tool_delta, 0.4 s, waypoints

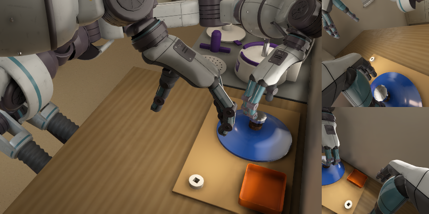R 55 408 475, 0 100 0, 93 0 -38, 119, tips 21 -14 152, 30 130 154, 6 130 155. L 272 549 680, 0 100 -1, 74 0 68, 76, tips 22 -10 153, 30 -106 155, 6 -107 154. Base. Camera 676, 0 64 77, 100 1 0

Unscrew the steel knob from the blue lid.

R500500500t500500500 L501500505499500500496t500497500i500503500m500503500 B500500500
